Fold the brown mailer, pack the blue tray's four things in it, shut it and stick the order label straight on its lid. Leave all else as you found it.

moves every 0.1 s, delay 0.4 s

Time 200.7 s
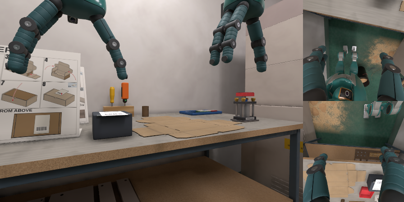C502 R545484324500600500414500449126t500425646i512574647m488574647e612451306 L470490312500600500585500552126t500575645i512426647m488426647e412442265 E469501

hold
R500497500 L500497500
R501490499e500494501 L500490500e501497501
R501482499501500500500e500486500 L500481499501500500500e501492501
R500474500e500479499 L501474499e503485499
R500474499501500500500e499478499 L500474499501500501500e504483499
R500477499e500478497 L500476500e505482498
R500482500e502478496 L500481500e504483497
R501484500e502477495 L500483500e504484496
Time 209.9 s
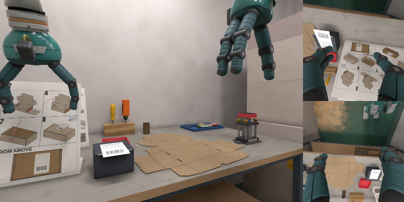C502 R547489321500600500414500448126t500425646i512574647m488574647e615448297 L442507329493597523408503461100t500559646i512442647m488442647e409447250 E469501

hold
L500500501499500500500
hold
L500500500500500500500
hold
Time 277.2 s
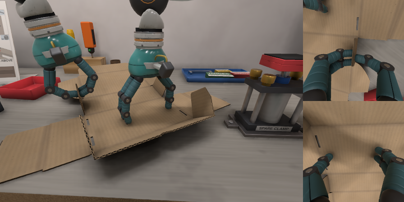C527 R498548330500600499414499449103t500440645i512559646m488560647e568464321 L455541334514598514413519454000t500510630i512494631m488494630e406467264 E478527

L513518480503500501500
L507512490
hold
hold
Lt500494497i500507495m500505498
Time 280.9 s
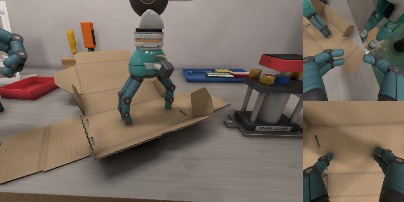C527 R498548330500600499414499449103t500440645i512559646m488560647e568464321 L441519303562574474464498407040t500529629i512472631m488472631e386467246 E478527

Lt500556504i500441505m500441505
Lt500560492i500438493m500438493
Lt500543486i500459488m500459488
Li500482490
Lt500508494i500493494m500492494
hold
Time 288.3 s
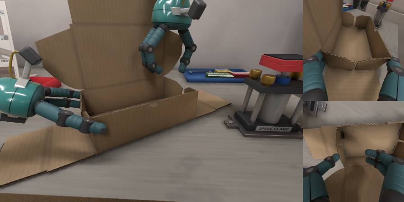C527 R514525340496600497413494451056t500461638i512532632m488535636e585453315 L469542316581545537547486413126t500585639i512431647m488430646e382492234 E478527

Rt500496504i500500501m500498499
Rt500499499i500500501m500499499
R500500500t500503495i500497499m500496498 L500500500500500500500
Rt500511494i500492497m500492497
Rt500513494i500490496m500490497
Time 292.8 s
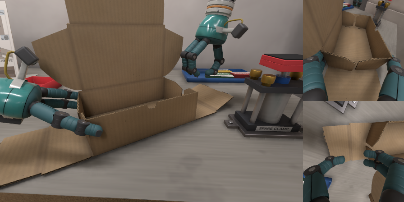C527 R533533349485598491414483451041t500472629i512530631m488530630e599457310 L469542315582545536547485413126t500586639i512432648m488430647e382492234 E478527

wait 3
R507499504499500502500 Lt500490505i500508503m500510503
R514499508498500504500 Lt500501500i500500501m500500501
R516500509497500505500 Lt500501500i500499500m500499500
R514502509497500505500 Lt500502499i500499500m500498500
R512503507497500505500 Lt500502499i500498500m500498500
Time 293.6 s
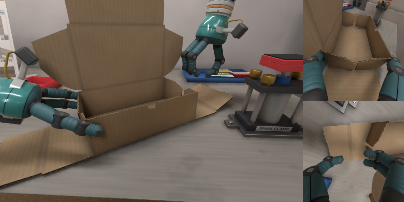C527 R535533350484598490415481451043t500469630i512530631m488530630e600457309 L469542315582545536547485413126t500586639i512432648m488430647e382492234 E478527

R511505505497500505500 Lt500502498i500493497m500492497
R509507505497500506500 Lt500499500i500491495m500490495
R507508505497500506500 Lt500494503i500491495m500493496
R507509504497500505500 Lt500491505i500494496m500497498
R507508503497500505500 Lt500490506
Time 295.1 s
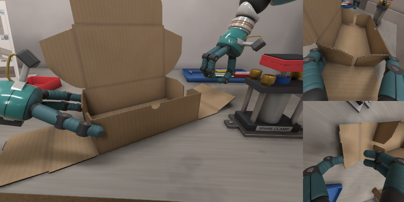C527 R546539357462590478422456456043t500469630i512530631m488530630e604465307 L469543314582546535547483413126t500583641i512424644m488424645e382492234 E478527

Lt500499501i500501500
Lt500499501i500501500m500499500
hold
Li500501501
L500500500
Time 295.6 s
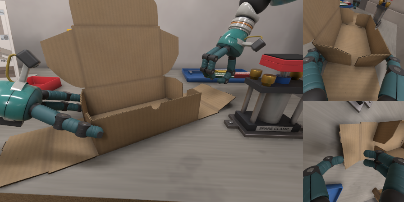C527 R546539357462590478422456456043t500469630i512530631m488530630e604465307 L469543314582546535547483413126t500585639i512420643m488422644e382492234 E478527

hold
hold
R506502501497501505500t500495504i500508508m500508508
R512505502494501509500t500492510i500509511m500509512e500507500
R509510501493500511500t500489512i500507510
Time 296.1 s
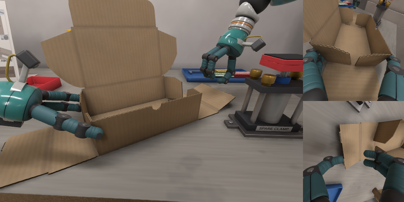C527 R546539357462590478422456456043t500469630i512530631m488530630e604465307 L469543314582546535547483413126t500587639i512417642m488420644e382492234 E478527

R500512499494500511500t500493509i500505506m500504506
R489511492495500509500t500495505i500503503m500503503
R478504488497500506500t500495503
R472501485498500503500t500499500i500501501
R470500483
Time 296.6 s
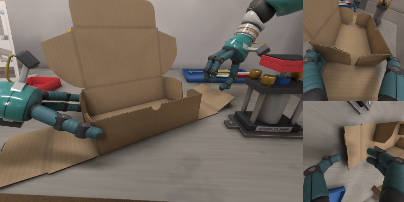C527 R549542357449581470429441461064t500459641i512539642m488539642e604470308 L469544314582546535547483413126t500587639i512417642m488420644e382492234 E478527

R469498483500500501500t500501498e500495500
R471492484500500501500e499492501
R476481487
R480473489
R479470489 L502500501
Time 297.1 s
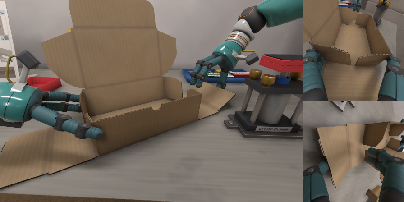C527 R534543349444577468433436463068t500457643i512542644m488542644e604471308 L469544314582546535547483413126t500587639i512417642m488420644e382492234 E478527

R477474487t500504500 L504500502
R473480486 L505500503
R472487485 L505500503
R479493489e494495504
Rt500510500 L504500501
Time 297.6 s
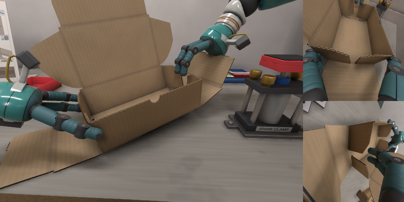C527 R522530342444576468433436463068t500456642i512542644m488542644e604465307 L469543314582546535547483413126t500588638i512416641m488420644e383492234 E478527

Rt500511500
Rt500513500
R498500499t500513500
Rt500513500
R499500500t500509500i500497496m500496496
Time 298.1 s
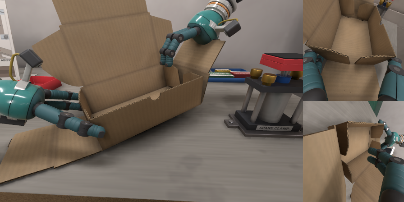C527 R515526338445577468432436463074t500451642i512542644m488542644e602462309 L469543315582546535547483413126t500589638i512415640m488419643e383492235 E478527

R510498506498500504500t500505500i500488487m500488487
R524496513497500506500t500503500m500488488
R533496518496500507500i500490491m500490491
R535497519496500506500t500501500i500491497m500491497
R534499519497500505500i500494499m500494499
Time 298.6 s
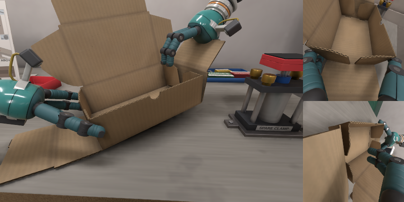C527 R517525339444576468433435464064t500455643i512537640m488536639e603463308 L470543315582546536547483413126t500588638i512415640m488420643e383492235 E478527

R534500519498500505500i500494500m500495500e501505499
R534501518498500505500i500495500m500495500e498505502
R534502518497500505500t500509495i500497499m500498499e496511503
R531509517t500518488i500494497m500494497e494519504
R528514516t500524485i500490495m500490495e492518505
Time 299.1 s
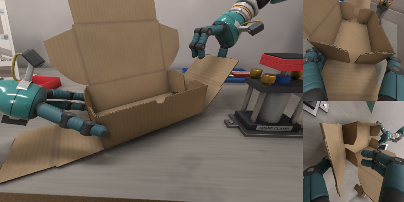C527 R533524348436568464440427468050t500457643i512524631m488524631e606465306 L470543315582546535547483413126t500587639i512416641m488420644e383492235 E478527

R523523512501500498500t500505492i500499501m500499501e490514505
R517531509502500495500t500505497i500502502
R514533507503500494500t500503499i500501502m500502502
R513535506503500494500t500510496i500495498m500496498
R508521505t500501499i500501500m500501500
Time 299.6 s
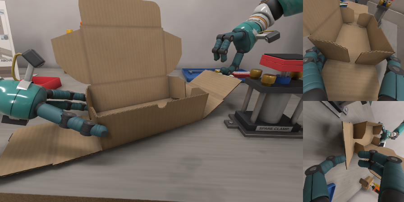C527 R551530358433564462444423470020t500477629i512515628m488515628e602474308 L470543315582546535547483413126t500587639i512416641m488420644e383492235 E478527

R503508502501500498500t500500501i500503501m500502501
hold
hold
R499499500
hold
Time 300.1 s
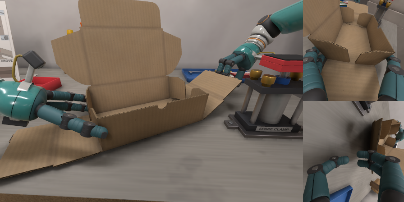C527 R556543360438570464438429467020t500480628i512517630m488517630e599480310 L470544315582546535547483413126t500587639i512416641m488420644e383492235 E478527

R500489500498501497500
R502468500493502491500
R495456496492502484500
R480462489497500479500e501461501
R467474483502497476500
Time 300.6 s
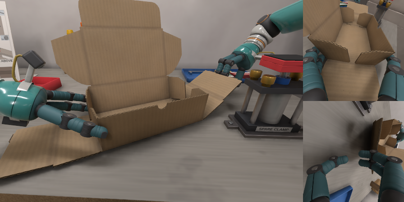C527 R556543360439571464438429467022t500480629i512519631m488519630e599480310 L470544315582546535547483413126t500587639i512416641m488420644e383492235 E478527

R459482479505496475500
R454488478508496477500
R452493475510496481500
R452498473512497486500
R453502472514498492500e485488505
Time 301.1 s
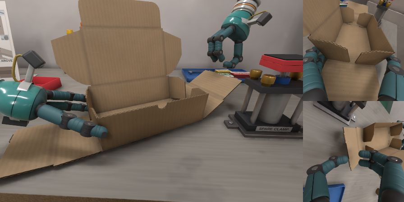C527 R547525355467586461417454469022t500480629i512519631m488519630e599464311 L470544315582546535547483413126t500587639i512416641m488420644e383492235 E478527

R455506471515499497500
R456508470516500499500
R459515473514500499500
R465526479511499498500
R474537487506499498500e472513510
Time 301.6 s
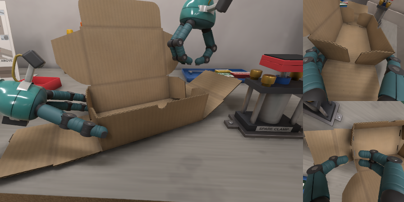C527 R520524340495599485410489457022t500480629i512519631m488519630e589455314 L470543315582546535547483413126t500587639i512416641m488420644e383492235 E478527

R485547494501500497500
R493546500498501497500
R498537501498500498500
R499526501499500499500
R500519500
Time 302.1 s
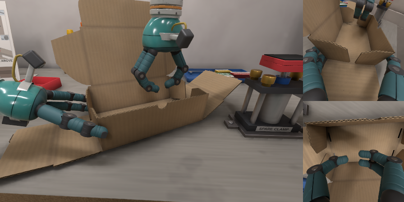C527 R504538331498600502411499455022t500480629i512519631m488519630e578458318 L470544315582546535547483413126t500587639i512416641m488420644e383492235 E478527

R500512500
hold
hold
R501507500i500501502m500502502
Rt500500502
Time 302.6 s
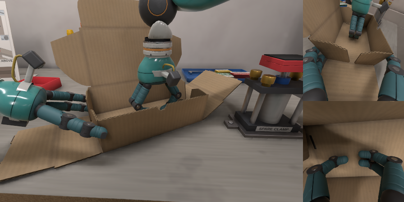C527 R503553331501600500410501455021t500480629i512518629m488518629e572468320 L470544315582546535547483413126t500586639i512416641m488420644e383492235 E478527

Ri500502502 L502499502
L506499503500501500500
Ri500502503m500503503 L509499505500502500500
Rt500501503 L511499506500503499500
L511499505
Ri500503503
Rm500503503 L505499502500501500500
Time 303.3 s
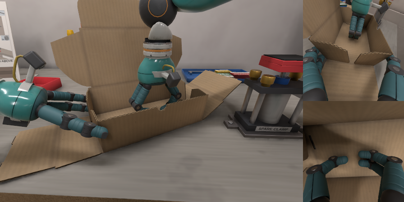C527 R503553331501600500410501455021t500480628i512518629m488518629e572468321 L471544315582546535547483413126t500587639i512415641m488419643e384493236 E478527

Ri500503503
Rm500504503
R501501499t500500502
R501485499 L502500501
R502468499500500501500e508480498 L500500500
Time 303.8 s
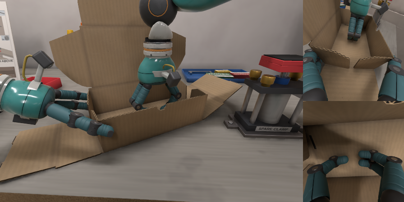C527 R503553331501600500410501456021t500480629i512518630m488518630e572468321 L473544316583545533544483412126t500588638i512415640m488417642e385494238 E478527

R503458500501500502500t500500499i500500499m500499499e512474496
R504459499501500503500i500498498m500498498e513477495
R503460500t500500498
R511467506497500502500m500498499 L498501501
R524478518491500502500 L496500502
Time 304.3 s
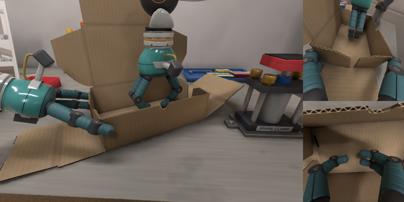C527 R503543331500600500410500456024t500480631i512521633m488522633e575461319 L473543316583545533544483412126t500588638i512416641m488418643e385494237 E478527

R536487528487501501500 L495501503
R539490532485501501500 L495501503
R539492532485501503500 L494501503
R540495530486501505500e509505497 L493501503
R542498528488501508500 L495501503
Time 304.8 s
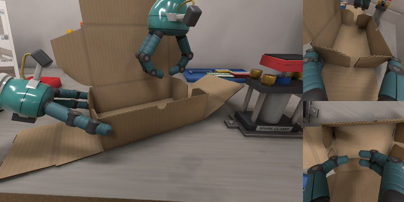C527 R509527334496600495410494456022t500480629i512519631m488519631e583455317 L472543317583545533544483412126t500587638i512417641m488418643e385494237 E478527

R543503525491502513500 L498500502
R546509524492503518500
R547511523494504521500
R544516520495504522500
R539523516497504521500
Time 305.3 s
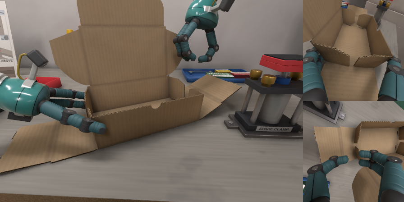C527 R533523351485593468411473463022t500480629i512519631m488519631e592460314 L469544318583545532544483412126t500587638i512417642m488419643e385495237 E478527

R530533510501503520500
R518543503505501517500e505528495
R508539498506501511500
R502521498
R500505500502500501500
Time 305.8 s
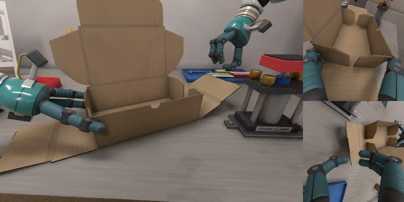C527 R555532362448576462427437473022t500480629i512519631m488519631e597474311 L469544318583545533544483412126t500587638i512417642m488419643e385495237 E478527

hold
hold
R503504497500500494500
R507507495500501487500
R509508495501502484500
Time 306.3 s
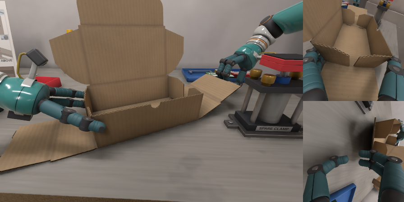C527 R558544362437570467437429469022t500480629i512519631m488519631e599480310 L469543318583545533544483412126t500587638i512417642m488419643e385494237 E478527

R507508495501501485500
R500506494501500489500
R493503493500501494500
R489496493498501501500
R486490493496501506500
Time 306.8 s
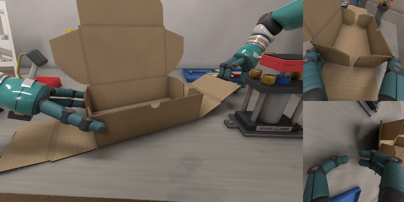C527 R560547360448579468426440470022t500480629i512519631m488519631e602476309 L469543318583545533544483412126t500587638i512417642m488419643e385494237 E478527

R483487492494501510500
R480487491493501511500
R477487489494501510500
R473487488495501508500e501497499
R470487487497501505500e502492499
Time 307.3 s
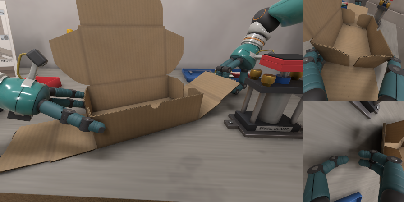C527 R556545356451581466423442473022t500480629i512519631m488519631e604474308 L469543318583545533544483412126t500588638i512417641m488419643e385494237 E478527

R467486486
R466487485502500501500
R467487485505500500500
R468491486508500497500
R469496487511499494500i500501499
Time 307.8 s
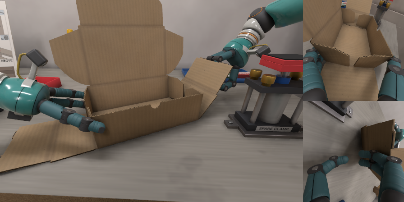C527 R541538349440570461432430480022t500480629i512519631m488519631e604472307 L469543318583545533544483412126t500587638i512417641m488419643e385494237 E478527

R472501489512499490500
R479503491510499488500m500501500e490486506
R488502495506500492500i500500501m500502500
R495502498
Rm500504502
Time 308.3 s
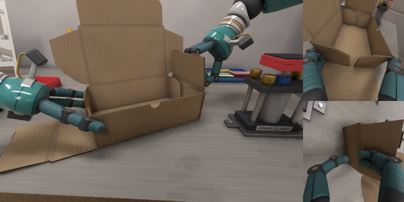C527 R525533343443576469429436472021t500480629i512519631m488518631e606467306 L469543318583545532544483412126t500587638i512417642m488419643e385494237 E478527

Rm500505502
Ri500502502
hold
Ri500503502m500504502
Ri500503503m500504503
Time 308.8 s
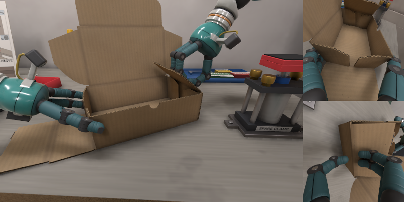C527 R520534341452585477422447466020t500480629i512518629m488517629e603464308 L469544318583545533544483412126t500587638i512417641m488419643e385495237 E478527

R498504499500499499500m500504503 L502500500501500501500
R495507497501499497500m500504503 L502500500505501503500
R494508495501500497500 L502500500510502505500
R496507496500500498500m500504503 L502500500512502505500
Ri500504502 L501499500512502505500e498497498
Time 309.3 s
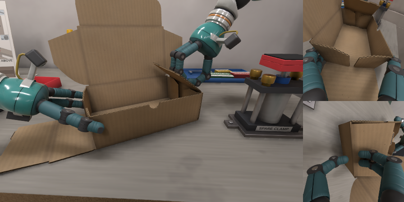C527 R520534341452585477422447465021t500480629i512518630m488519630e603464308 L469544318583545533544483412126t500587638i512417641m488419643e385494237 E478527

Ri500504503 L502499500511502506500
R501506500499500501500i500503502m500501501 L502499500510501505500
R500514499497500506500 L501500500506501503500
R498519498496500507500m500499500
R498521498499500500500i500500501
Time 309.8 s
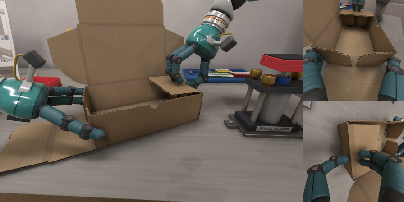C527 R518536339455586478421450464023t500480629i512520631m488521632e602464309 L469544318580546538542502409126t500586639i512416641m488421644e384493235 E478527

R497520498503500493500t500499501i500499500m500499499
R497516497505500487500t500501500i500496498m500496498
R498512498506500484500t500503500i500494497m500495498
R498510498507499483500t500505499m500495498
R499510499507500483500e480491510
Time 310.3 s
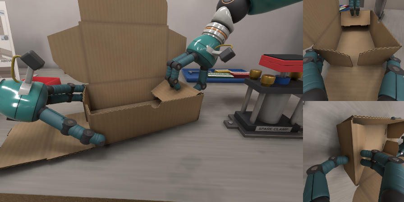C527 R517542339452584476423446465027t500479628i512523633m488523632e601468309 L469544318579546541541509409126t500586639i512416641m488421644e383494235 E478527

R499509499507500484500t500505498
R500508500507500484500t500505498
R500507500507500483500m500498500
R500506500506500486500t500503500
R500504500503500492500m500499500
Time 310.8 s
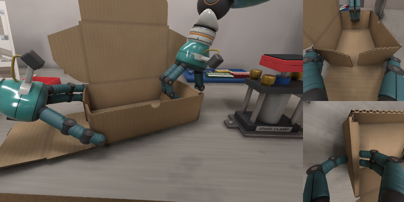C527 R517546339475596487413472460023t500479629i512519630m488519630e594464313 L469544318579546541541509409126t500586639i512416641m488421644e383494235 E478527

Rt500502500i500499500
R501504500t500502500m500500501
Rt500501500i500500501
R502504500t500504499i500499500m500499500
R505503502500500498500t500509496i500494498m500494498
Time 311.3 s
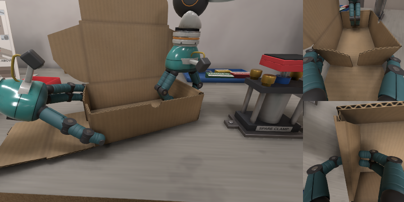C527 R518548339499600499409498458021t500481628i512518630m488519630e585462317 L469543318579546541541509409126t500586639i512416641m488421644e383493235 E478527

R507502503m500494497
R506502502500500498500t500509496i500492497m500492497
R504502501500500500500t500509496
R502501500499500502500t500509496i500491497m500491497
R501501500497500504500t500509496i500491497
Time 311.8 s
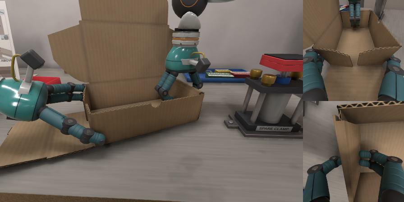C527 R519548340500600499409500458019t500482628i512519630m488519630e584462317 L469543318579546541541509409126t500586639i512416641m488421644e383493235 E478527

R500500500497500505500t500509495i500491496m500491496
R500500500497500506500t500510495i500491496
R500499500497500506500t500510495i500491496m500492497
R500499500497500506500t500511495i500491496m500491497
R499499500497500506500i500491496m500491497
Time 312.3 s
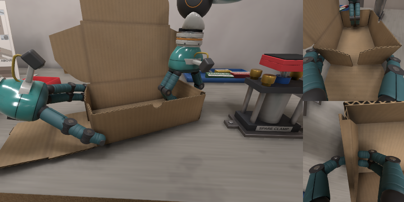C527 R520549340496600496409495458013t500485627i512516630m488516630e586462316 L469543318579546540541509409126t500586639i512417641m488421644e383493235 E478527

R499499500497500506500t500511495i500491496m500491496
R498499499497500507500i500491496
R498499499498500506500t500511494i500490496m500491496
Ri500490495
Rm500490495
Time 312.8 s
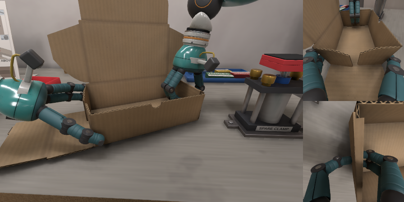C527 R520548340485599491410483459006t500489626i512512629m488512630e591464315 L469543318579546541541510409126t500587639i512416641m488421644e383493235 E478527

hold
hold
R499502499501500496500
R499505499503500492500e488495505
R498506499504500491500
R498508499505500490500
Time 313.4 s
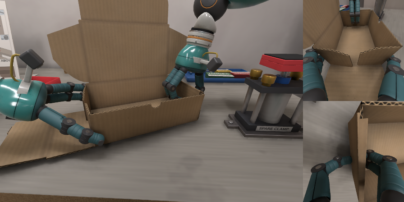C527 R519548340480597489411477460005t500489627i512512631m488512631e593465313 L469543318579546541541510409126t500587639i512416641m488421644e383493234 E478527

R499511499504500490500
R499512499504500491500
R499507499502500494500t500511495m500491495
R500501499
R500500499
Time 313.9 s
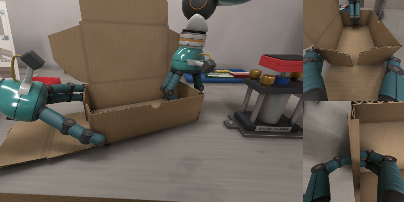C527 R520549340494600496409493459005t500489626i512511629m488511630e588463316 L469544318579546541541509409126t500586639i512416641m488421644e383494235 E478527

R500500499500500499500
hold
hold
R499501500t500509495i500493496m500493496
Rt500503499i500497499m500497499
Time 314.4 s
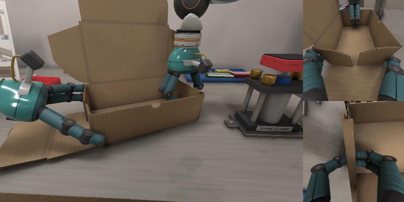C527 R520549340501600499409500459004t500489627i512511629m488511629e585462317 L469544318579546541541509409126t500586639i512416641m488421644e383493235 E478527

Rt500499500i500501500m500501500
Rt500498500i500502500m500502500
Rt500497500i500504500m500504500
Rt500496500i500505500m500505500
Rt500491502i500508501m500508501
Rt500491502
Ri500505501
Rt500498500
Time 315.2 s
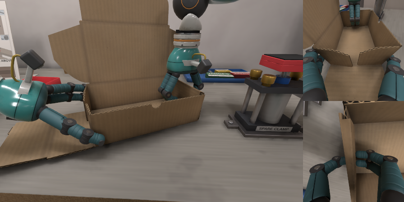C527 R520549340501600499409501459009t500486627i512512629m488512629e584462317 L469544318579546540541509409126t500586639i512416641m488421644e383493235 E478527

Rt500501500
Rm500501500
hold
hold
R500499500
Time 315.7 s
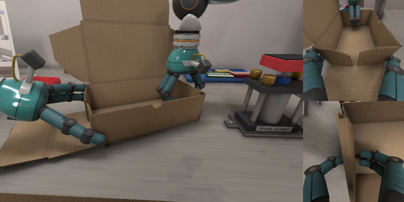C527 R520549340501600499409501459026t500477629i512521630m488520630e584462317 L469544318579546541541510409126t500586639i512416641m488421644e383493235 E478527

R501490500
R501480499500501500500
R501475499
R501474498499501501500
R498469498498501504500e508485495
R494468497497501507500e509485494
R487478495495501511500
R481491492495500512500
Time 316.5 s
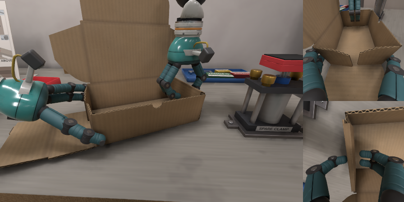C527 R520542340501600499409501459026t500478629i512521630m488521630e586459316 L469544318579546541541510409126t500586639i512416641m488421644e383493235 E478527

R487500494496500508500
hold
hold
hold
R499510500
